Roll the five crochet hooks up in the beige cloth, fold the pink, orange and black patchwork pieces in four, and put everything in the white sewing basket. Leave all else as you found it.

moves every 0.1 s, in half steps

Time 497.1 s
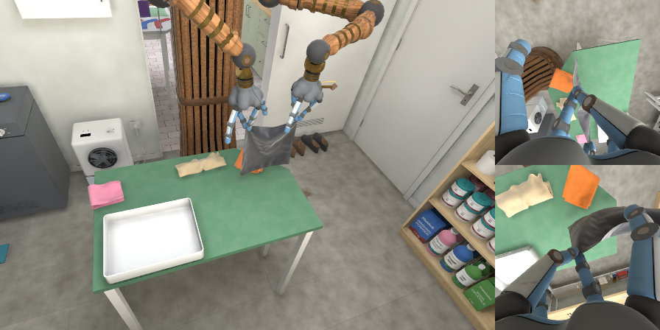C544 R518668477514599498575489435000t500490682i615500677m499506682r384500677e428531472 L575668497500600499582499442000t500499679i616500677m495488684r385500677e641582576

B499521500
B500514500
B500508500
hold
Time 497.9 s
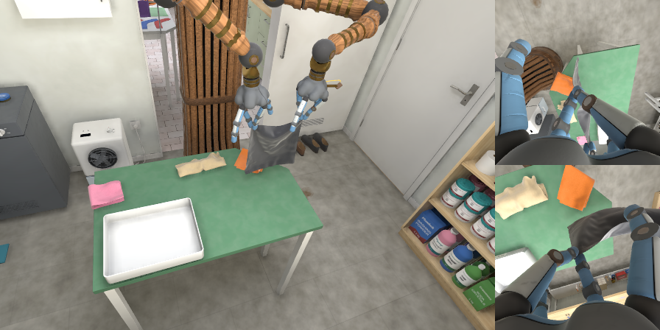C544 R524668479514599498575488435000t500490682i615500677m499506682r384500677e434531474 L581667500500600499582499442000t500499679i616500677m495488684r385500677e648582579

hold
hold
hold
hold
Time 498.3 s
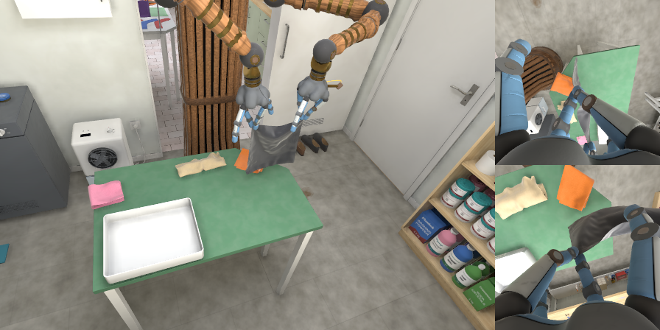C544 R525668479514599498575489435000t500490682i615500677m499506682r384500677e435531474 L581668500500600499582499442000t500499679i616500677m495488684r385500677e648582579

hold
hold
hold
hold
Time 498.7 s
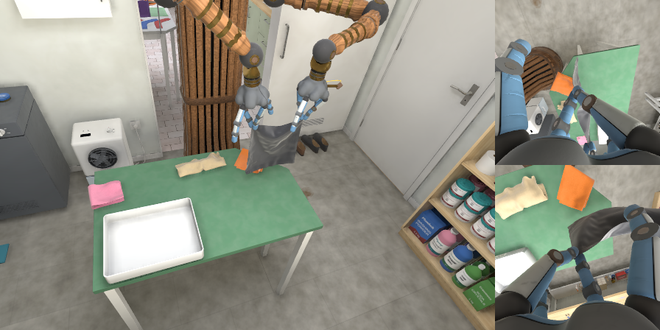C544 R524668479514599498575489435000t500490682i615500677m499506682r384500677e435531474 L581668500500600499582499442000t500499679i616500677m495488684r385500677e648582579

hold
L496498501
hold
R496500499 L498498499
R498500494e493524489 L499498496
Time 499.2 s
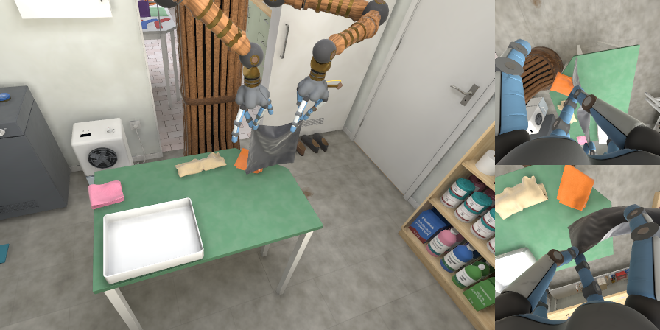C544 R524668479514599498575489435000t500490682i615500677m499506682r384500677e435531474 L581668500500600499582499442000t500499679i616500677m495488684r385500677e648582579

R503502487e490534484 L503500489
R507502481501500502500e491540482 L507502479
R509504473e492548479 L511504472
R513506465501500504500e494558477 L513504465
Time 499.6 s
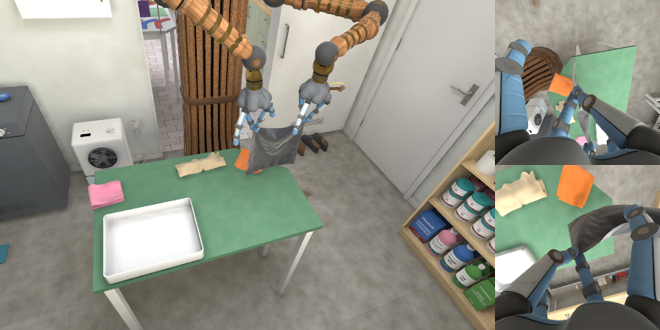C544 R526669475513599499575490435000t500490682i615500677m499506682r384500677e432538471 L583668495500600499582500442000t500499679i616500677m495488684r385500677e647583577

R516508458e496566476 L518504460
R519508454499500504500e500570477 L519506455
R518508452499500504500e510560483 L520506453
R518508452499500504500e520544488 L522506451
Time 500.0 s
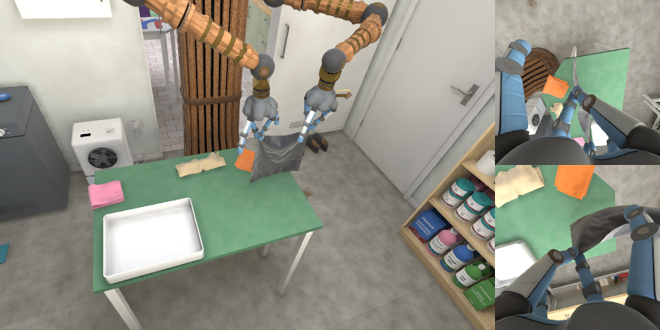C544 R531671464509600500576493435000t500490682i615500677m499506682r384500677e432551467 L588670485500600500582500442000t500499679i616500677m495488684r385500677e645584572

R520508451499500504500e527534493 L522504453
R520508451e534530495 L520504453
R520510451499500504500e530532496 L520506453
R519508449e536532496 L520506451
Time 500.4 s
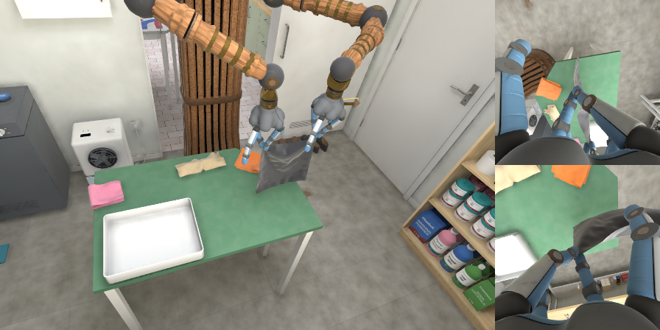C544 R535673453505600500576496435000t500490682i615500677m499506682r384500677e438557466 L593672474500600500582500442000t500499679i616500677m495488684r385500677e642585566

R520508451501500504500e539532498 L520506451
R517508450499500504500e539530500 L520504451
R517508454499500504500 L520504453
R516506458 L518504458
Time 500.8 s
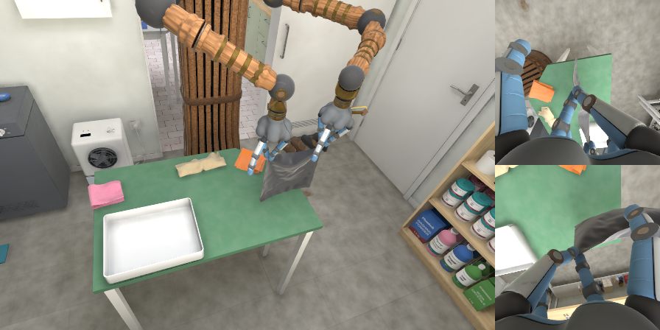C544 R540676442502600501576499435000t500490682i615500677m499506682r384500677e445563466 L599673463500600500582500442000t500499679i616500677m495488684r385500677e638587559

R513504465499500502500 L514502467
R509504473 L510502475
R507502479 L507502481
R503500487498500501500 L503500487
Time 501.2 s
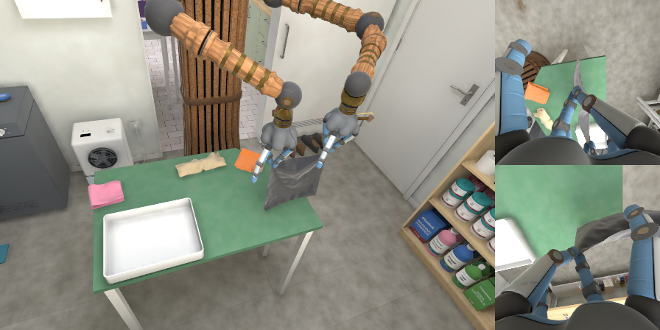C544 R543677435501600501576500435000t500490682i615500677m499506682r384500677e449567466 L602674456500600500582500442000t500499679i616500677m495488684r385500677e636588555

R501500496 L498500494
R498502501 L498502501e493500489
R495508505 L497508505
R496512509e511510501 L496512507
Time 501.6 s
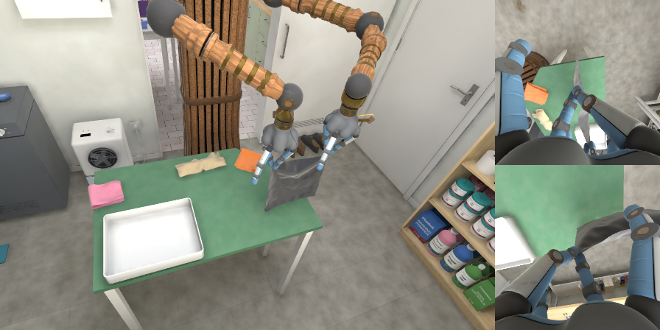C544 R543678434500600500576500435000t500490682i615500677m499506682r384500677e450568466 L602676456500600499582499442000t500499679i616500677m495488684r385500677e636588554

R494516510e513510501 L494516510
R493518512 L495518512
R492522515 L492520515
R491522519 L491522519
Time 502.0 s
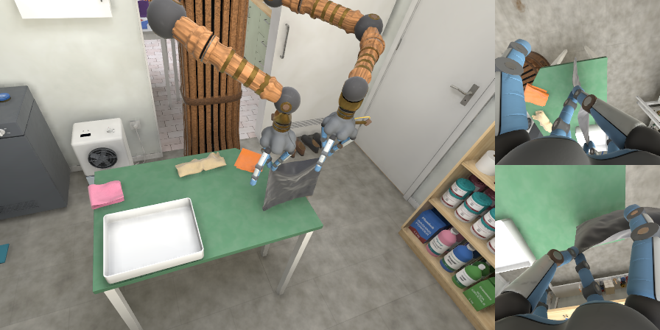C544 R543683437500600500576500435000t500490682i615500677m499506682r384500677e450569466 L602680458500600499582499443000t500499679i616500677m495488684r385500677e636591556

R488520524 L488520524
R487520528 L487520528
R487520530 L487520530
R486520531 L488520532e505510509
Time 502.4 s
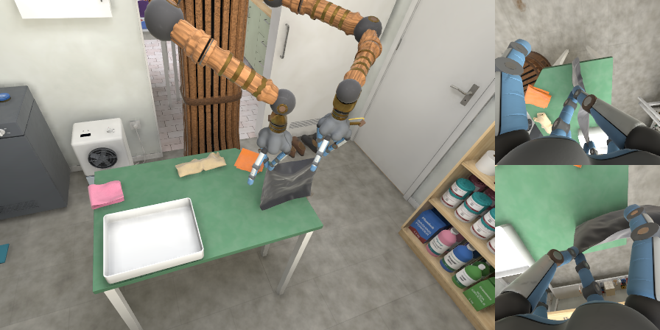C544 R541687442500600500576500435000t500490682i615500677m499506682r384500677e449570465 L600685463500600499582499442000t500499679i616500677m495488684r385500677e638594559

R486522533e502510499 L486520533
R486522533e502508499 L486522533
R487522535e502508499 L486524533
R483524538 L485524535
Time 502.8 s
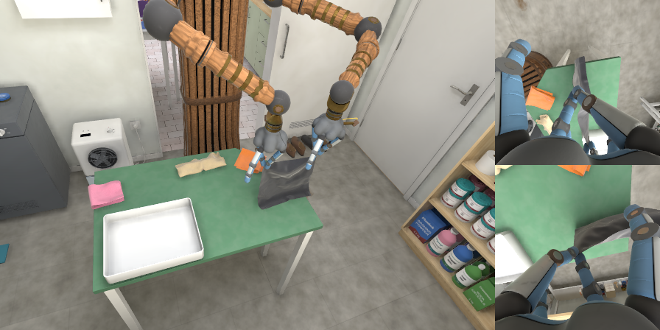C544 R538693449500600500576500435000t500490682i615500677m499506682r384500677e448570465 L597690470500600499582499442000t500499679i616500677m495488684r385500677e640595563

R483524538 L483524538
R485522537 L483524538
R486524539 L483526538
R484526540e502512499 L486526539
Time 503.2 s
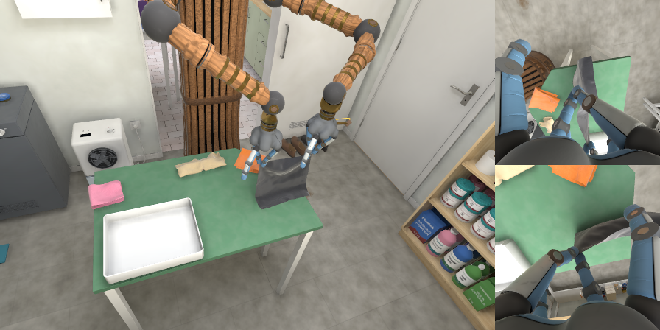C544 R535698457500600500576500435000t500490682i615500677m499506682r384500677e446572465 L594696478500600499582499442000t500499679i616500677m495488684r385500677e642599568

R483526538e508514500 L486524539
R485524537e508516500 L485526537
R484524540e502514499 L485526537
R485524537e502516499 L483524538
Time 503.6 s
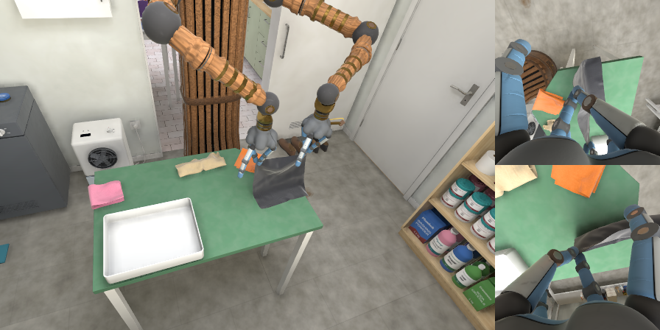C544 R533704464500600500576500435000t500490682i615500677m499506682r384500677e447573465 L592702485500600499582499442000t500499679i616500677m495488684r385500677e643603573

R486524539e502516499 L483524538
R483524538e506514500 L485526537
R487518528 L487518528
hold
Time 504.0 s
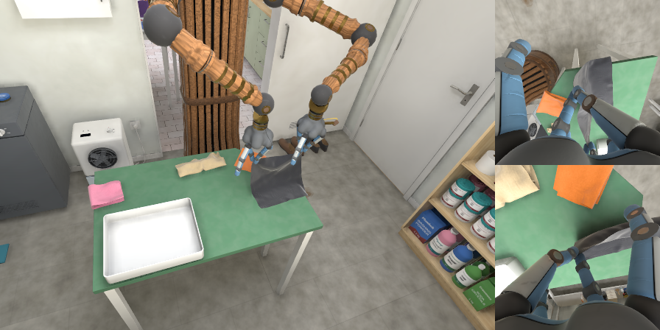C544 R530710472500600500576500435000t500490682i615500677m499506682r384500677e447575465 L589708493500600499582499442000t500499679i616500677m495488684r385500677e644606577

hold
L498498501
hold
hold
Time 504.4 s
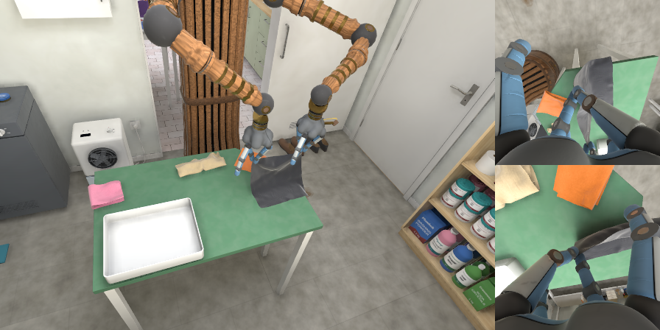C544 R530710472500600500576500435000t500490682i615500677m499506682r384500677e447575465 L589708494500600499582499442000t500499679i616500677m495488684r385500677e644606577

hold
hold
R492510517 L492510517
R486520533 L486522531
R485524537 L485524535e501510510
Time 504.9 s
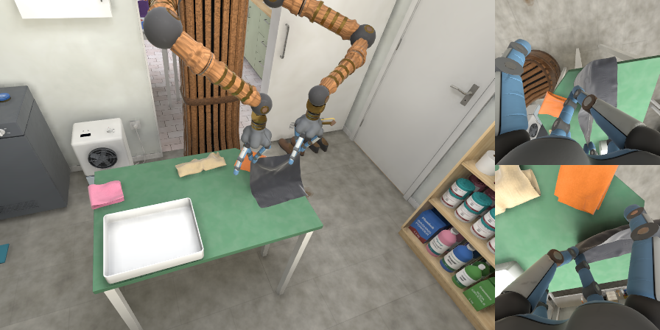C544 R528713477500600500576500435000t500490682i615500677m499506682r384500677e447576465 L587711498500600499582499442000t500499679i616500677m495488684r385500677e644608579

R487518530e496528499 L489518530e500508508
R491512521e489534497 L491512521
R493508512e485532498 L493508512
R496504507e494524500
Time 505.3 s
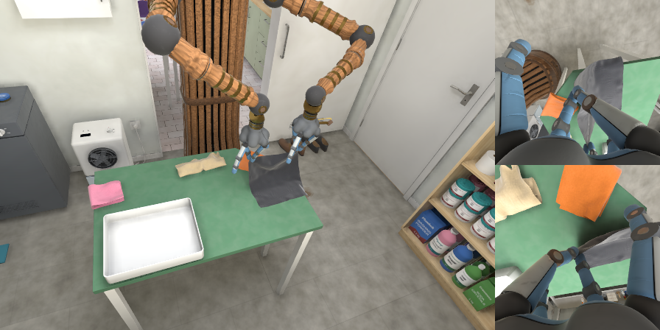C544 R527715481500600500576500435000t500490682i615500677m499506682r384500677e445581464 L586714501500600499582499442000t500499679i616500677m495488684r385500677e645609581

Re500510500 L497500503
L497500503
hold
hold
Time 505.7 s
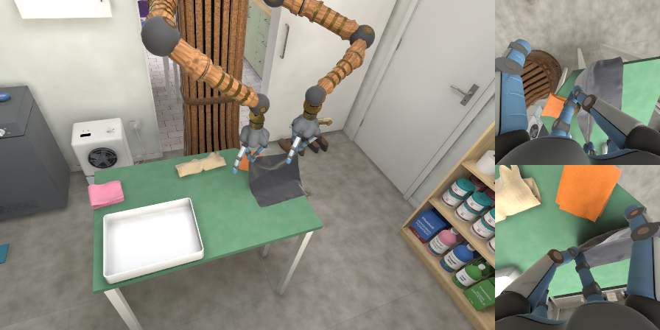C544 R527715481500600500576500435000t500490682i615500677m499506682r384500677e445582464 L586714501500600499582499442000t500499679i616500677m495488684r385500677e644609581

hold
hold
R497498503
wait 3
R496498501
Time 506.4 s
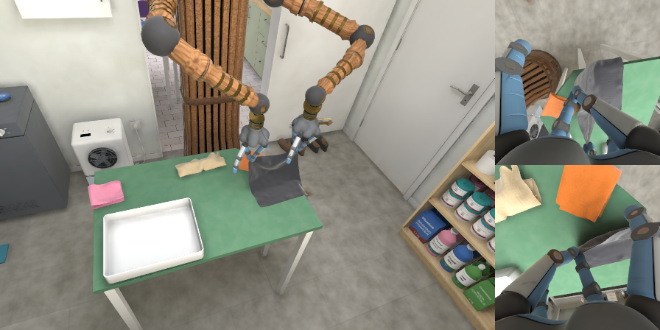C544 R527715481500600500576500435000t500490682i615500677m499506682r384500677e445582464 L586714501500600499582499442000t500499679i616500677m495488684r385500677e644609581

R498498499 L498498501
R498500494 L499498496
R503502487 L501500489
R505502480 L505502482
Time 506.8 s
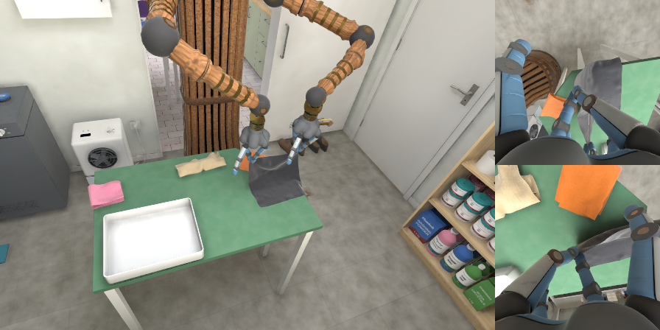C544 R528716479500600500576500435000t500490682i615500677m499506682r384500677e445582464 L586714500500600499582499442000t500499679i616500677m495488684r385500677e644609580

R507504471 L508504475
R509506464 L511506470
R512508461e513516503 L511508466
R512510461e513516503 L513510465
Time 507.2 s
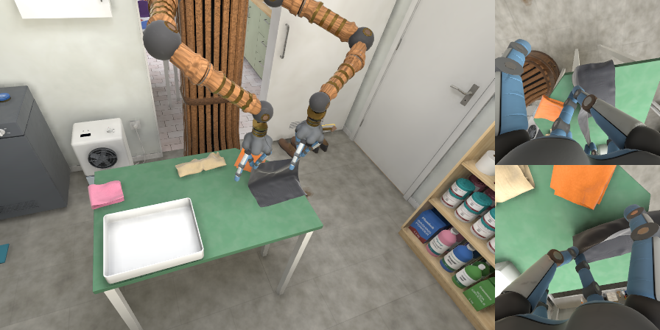C544 R530717472500600501576500435000t500490682i615500677m499506682r384500677e446585464 L589716494500600500582500442000t500499679i616500677m495488684r385500677e642610576

R512512461e511522503 L513512463
R510516462e516526504 L513514463
R510518462 L512516461
R511520464 L511520464
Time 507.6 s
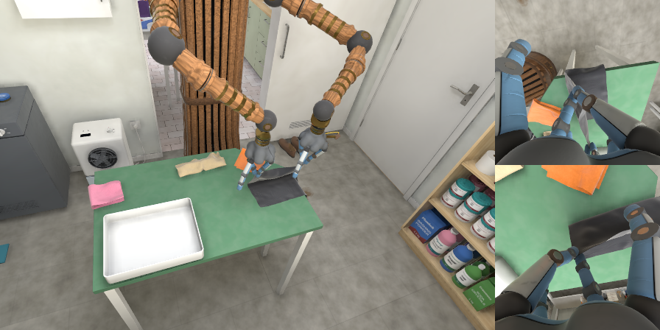C544 R533721463500600501576500435000t500490682i615500677m499506682r384500677e448589465 L593720485500600500582500442000t500499679i616500677m495488684r385500677e640612571

R511522464 L513520465
R510526466 L513524465
R508526469 L512526468
R509528471e521532509 L509526471
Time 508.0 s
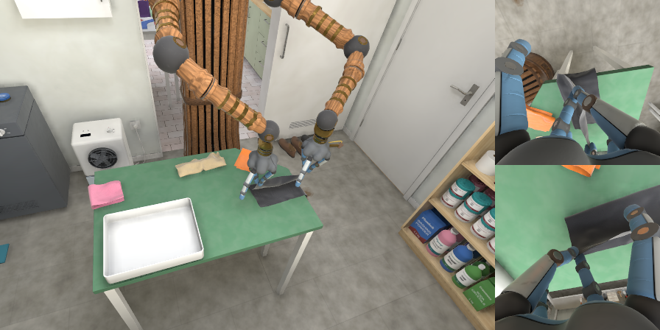C544 R536727455500600501576500435000t500490682i615500677m499506682r384500677e451596466 L596725477500600500582500442000t500499679i616500677m495488684r385500677e636615566

R507528473e525532510 L510526475e480514472
R506528478e522534511 L508528477
R507526479e520534511 L506528478
R505530480e520538513 L505528480
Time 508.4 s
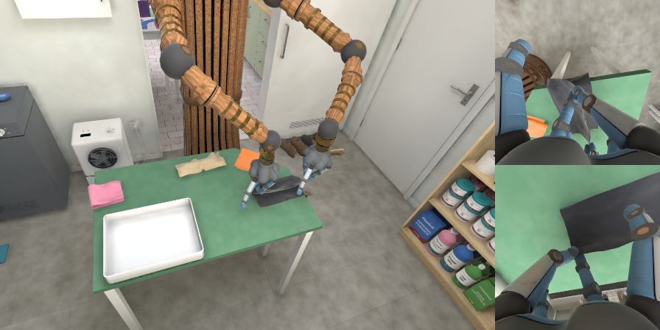C544 R538733449500600501576500435000t500490682i615500677m499506682r384500677e455602468 L598732472500600500582500442000t500499679i616500677m495488684r385500677e632619561

R504528482e520536513 L504526482
R502526485e520534513 L504526484
R503526487e520532513 L503524487
R501522489 L502522491
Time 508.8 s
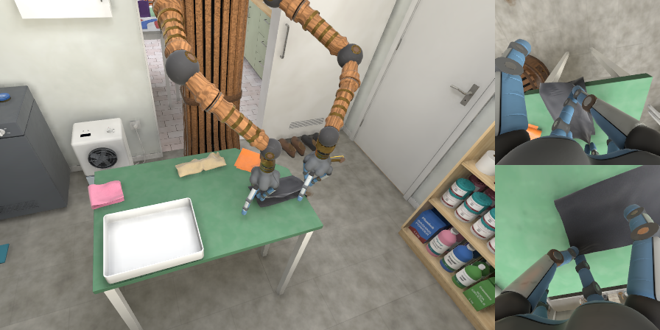C544 R540741445500600501576500435000t500490682i615500677m499506682r384500677e458608470 L600739467500600500582500442000t500499679i616500677m495488684r385500677e629622558

R500522494 L500522494
R500520494 L500520492
R500520494 L500520492
R498518494 L500518494
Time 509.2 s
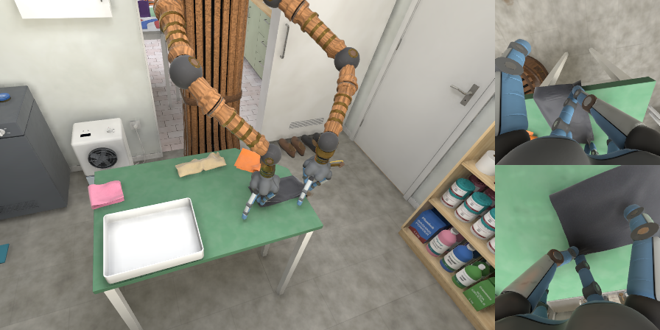C544 R540746443500600501576500435000t500490682i615500677m499506682r384500677e460613473 L600744465500600500582500442000t500499679i616500677m495488684r385500677e626625556

R499514496 L501512496
R499508498 L499506498
R498502501 L498502501
hold
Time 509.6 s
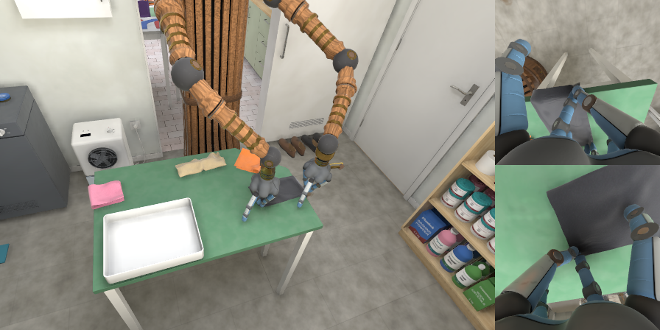C544 R541747442500600500576500435000t500490682i615500677m499506682r384500677e461615474 L601746465500600499582499442000t500499679i616500677m495488684r385500677e624627555

hold
Rt500519488i503500499m501474485r497500499 L498498501t500488493i503500499m504530482r496500498
Rt500508493i514500493m501489493r485500492 L498498501t500501499i515500493m504515489r485500492
Rt500493498i522500488m501508498r476500486 Lt500515500i519500490m504495496r478500487
R499498502t500489498i517500490m501516498r478500486 Lt500517499i522500486m504488497r479500487
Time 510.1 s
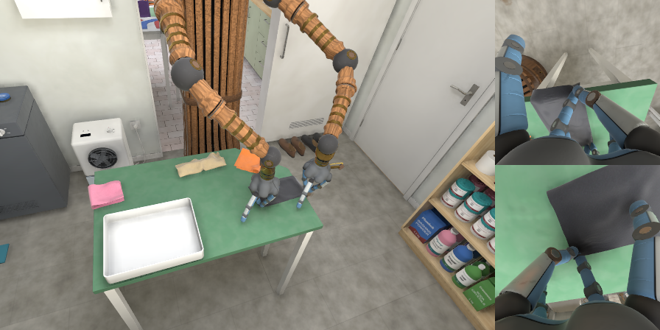C544 R541747442500600500576500435000t500489681i623500674m499507682r377500673e461615474 L601746465500600499582499442000t500500679i624500673m494487683r377500673e624627555

Rt500489498i516500489m501521498r484500488 Lt500521500i516500489m506489496r484500489
Rt500493499i510500492m500513498r491500492 Li513500490m503492498r489500492
Rt500499500i509500492m500504500r494500495 Lt500506501m502498499r493500494
hold
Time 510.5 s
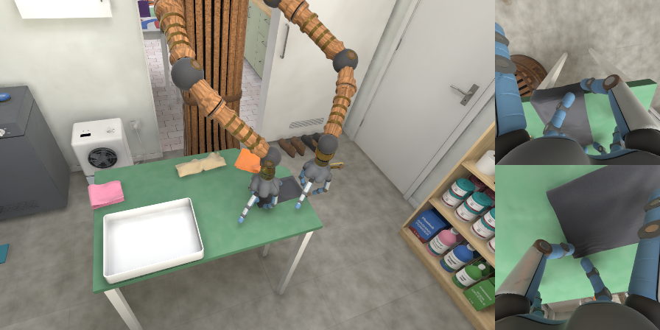C544 R541747442500600500576500435025t500478678i644500659m500523678r355500658e461615474 L601746465500600499582499442024t500522679i645500658m500478678r355500658e624627555

Lt500499500m500501501
Ri503500497 Lt500499500
Ri503500497 Lr497500497
Ri503500497 Lr497500497
Lr497500497
Ri503500497 Lr494500495
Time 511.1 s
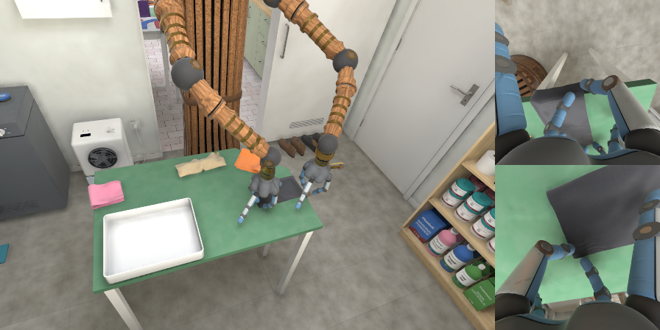C544 R541747442500600500576500435022t500479679i640500663m500521679r354500657e461615474 L601746465500600499582499442022t500521679i645500658m500479679r361500663e624627555

Ri506500494
R498498501i507500494 Lt500505500m500495500
R498496499 L498496501t500511500m500489500
R499492496 L501492498t500510500
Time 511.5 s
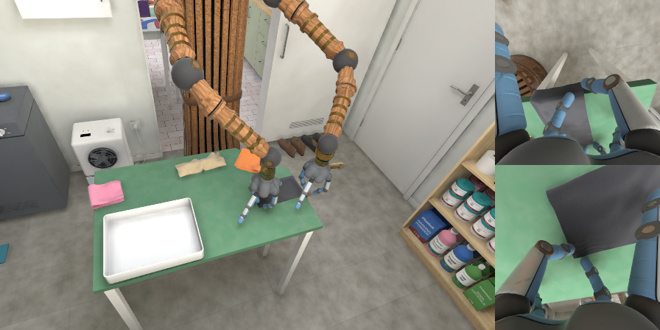C544 R541748442500600500576500435022t500479679i641500662m500521679r354500657e461615474 L601746465500600499582499442026t500523679i645500658m500477679r355500658e624627555

R500488492 L503488497
R500482492 L506482498499498502500
R498474492 L510474499498494507500
R494466493e503482495 L517466502497490511500
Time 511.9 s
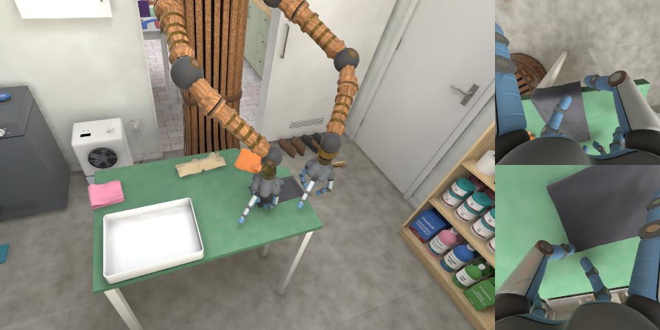C544 R541745440500600500576500435022t500479679i645500658m500521679r354500657e461613473 L602743464499600499582500443044t500532679i645500658m500469679r354500658e626626557

R490458494 L522460506495484518500
R485452498 L523460508494482522500
R478452502 L522468513496480524500e518506535
R466454503 L514478513499480525500
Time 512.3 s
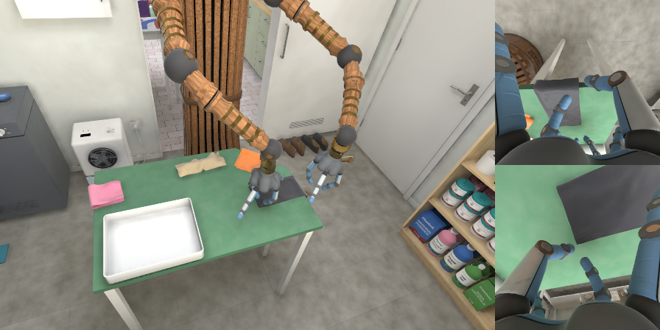C544 R539736439500600500576500435022t500479679i646500658m500521679r354500657e456605469 L607736465485599494588510453044t500532679i645500658m500468679r354500658e632625566

R452458505 L510490516500482525500
R444462509e454464483 L507502519501482527500
R439464512 L503510520503480526500
R435464513 L504512522505480526500
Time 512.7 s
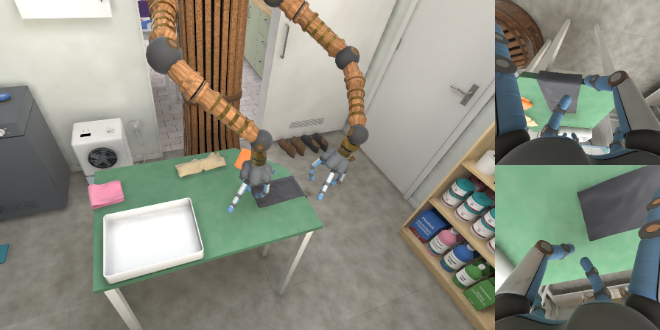C544 R528726441500600500576499435022t500479679i646500658m500521679r354500657e444595465 L609735468466593491590530469044t500532679i645500658m500468679r354500658e632631573

R435466513 L501512520503482526500
R435466511e450466493 L502514522503482526500
R435466513 L501514520505482526500
R437464511 L504514522505482526500
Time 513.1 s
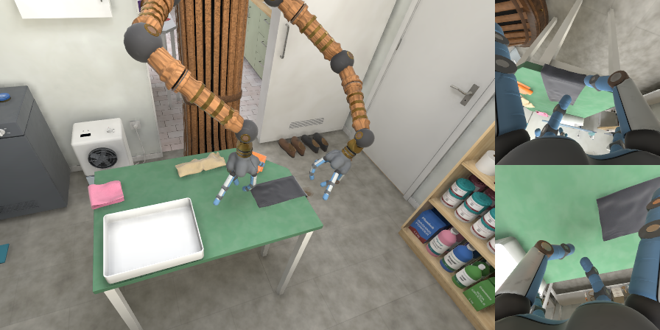C544 R516720443501600500576499435022t500479679i646500658m500521679r354500657e430586463 L609737472451586488586546480044t500532679i645500658m500468679r354500658e629638578

R435466511 L502514522505482526500
R435466513 L501514520503482526500
R435466513e449470503 L501514520503482526500
R435466511e450468505 L500514523505482526500
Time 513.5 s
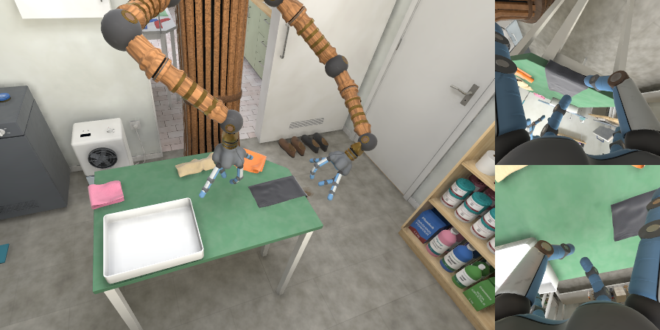C544 R502712445501600500576499435022t500479679i646500658m500521679r354500658e417578463 L610741476436575483577563493044t500532679i645500658m500468679r354500658e626646581

R435466511e450466507 L502512522505482526500e482522495
R435466511e451468509 L502514522505482526500e479520493
R435466513e447472512 L502514522505480526500
R441466512e454472513 L499512521504482524500
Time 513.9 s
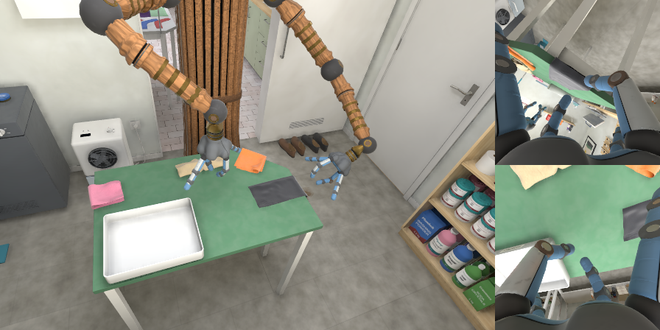C544 R486704448501600500576499435022t500479679i646500658m500521679r354500658e404570466 L610744481425560474561579508044t500532679i645500658m500468679r354500658e622651582

R447472510e462476512 L499512519504486522500
R457478510 L498508515502488516500
R471484506 L500504508501492510500
R485492504 L500502506500496506500
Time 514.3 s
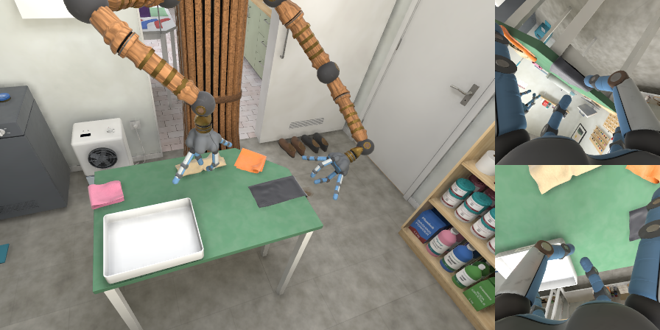C544 R478699449501600500576499435022t500479679i646500658m500521679r354500658e396564469 L610746483420552468550586514044t500532679i645500658m500468679r354500658e619654581

hold
hold
hold
R497498503
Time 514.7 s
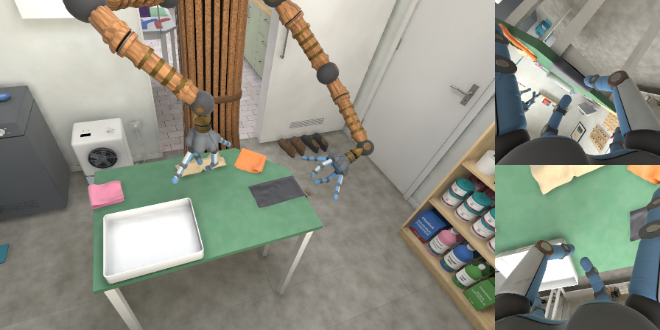C544 R477699449500600500576500435022t500479679i646500658m500521679r354500658e396564469 L611746483420550467548587514044t500532679i645500658m500468679r354500658e618655580

hold
hold
L497496503
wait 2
L492500500502500499500t500502500m500498500
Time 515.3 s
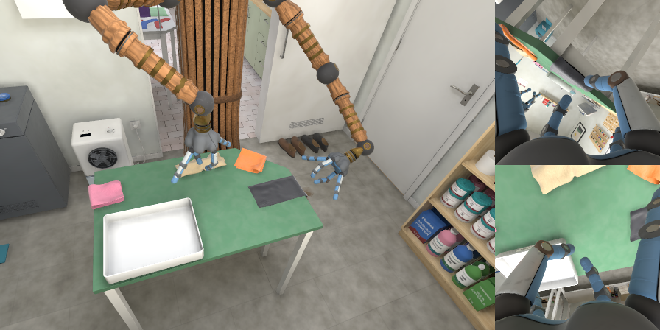C544 R477699449500600500576500435022t500479679i646500658m500521679r354500658e396564469 L610746483420550467548587515044t500532679i645500658m500468679r354500658e618655581

L483506498502498499500
L471516493502496501500
L466522490502496501500
L461524488502496501500
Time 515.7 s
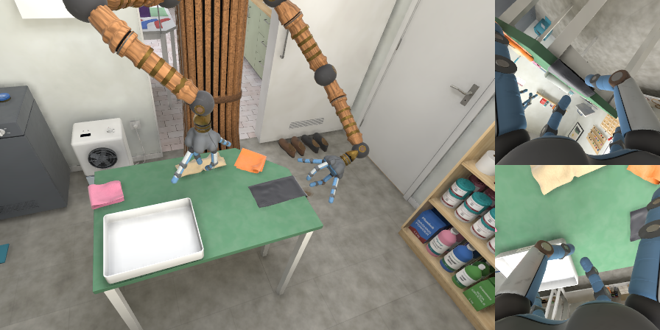C544 R477699449500600500576500435022t500479679i646500658m500521679r354500658e396564469 L605751481420550467547587517048t500534679i645500658m500466679r354500658e616657579

L461524488502496501500
L462522490502496499500
L462516490502498499500
L466508490502498499500e490502486
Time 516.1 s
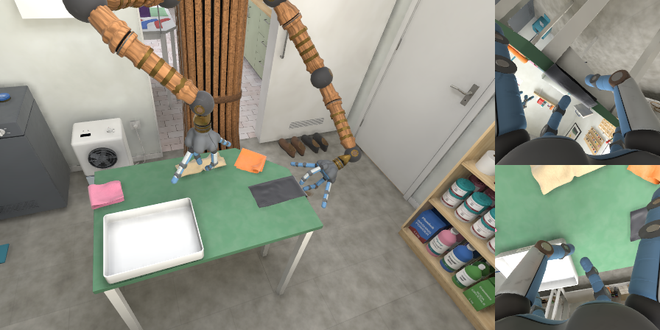C544 R477699449500600500576500435022t500479679i646500658m500521679r354500658e396564469 L598755478420550466546587520048t500534679i645500658m500466679r354500658e611660577

L471500491
L471496493
L469494494
L476492496
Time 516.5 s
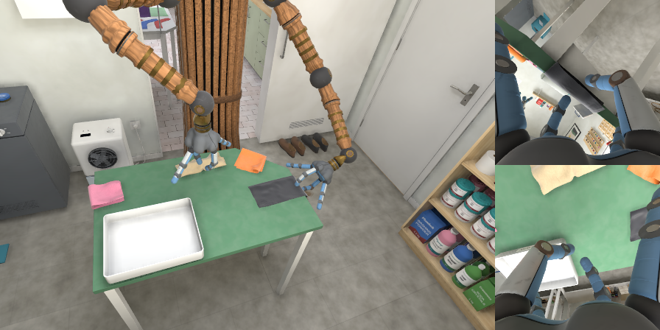C544 R477699449500600500576500435022t500479679i646500658m500521679r354500658e396564469 L591755476421550466546586520048t500534679i645500658m500466679r354500658e611661579

L483490498
L492488502
L501484504
L505482503
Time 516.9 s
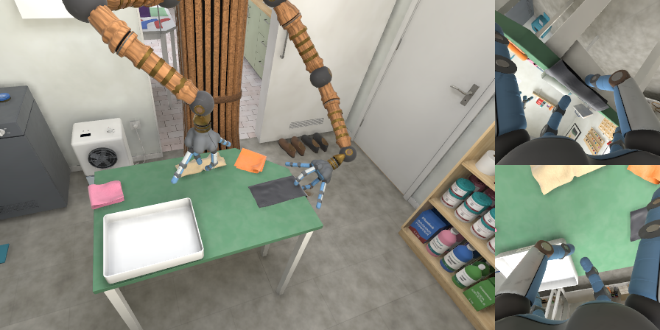C544 R477699449500600500576500435022t500479679i646500658m500521679r354500658e396564469 L590753476421550466546586520048t500534679i645500658m500466679r354500658e612661582

L501480504
L501482504
L501482504
L499484502
